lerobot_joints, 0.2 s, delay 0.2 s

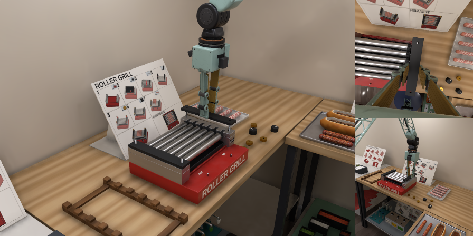R joints 0 41 101 0 38 0, 818 5 166, 0 0 -100, 0 -100 0, 37. Torso joints 178. Base. Camera 195 1043 688, 54 -73 -42, -80 -60 1
{"j1.pos": -0.3, "j2.pos": 41.2, "j3.pos": 100.6, "j4.pos": 0.2, "j5.pos": 38.1, "j6.pos": 0.2, "grip.pos": 21, "t1.pos": 178.4, "forward.pos": 0.0, "left.pos": 0.0, "turn_left.pos": 0.0}

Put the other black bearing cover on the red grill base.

{"j1.pos": -0.3, "j2.pos": 41.5, "j3.pos": 100.6, "j4.pos": 0.2, "j5.pos": 37.9, "j6.pos": 0.2, "grip.pos": 0, "t1.pos": 178.4, "forward.pos": 0.0, "left.pos": 0.0, "turn_left.pos": 0.0}
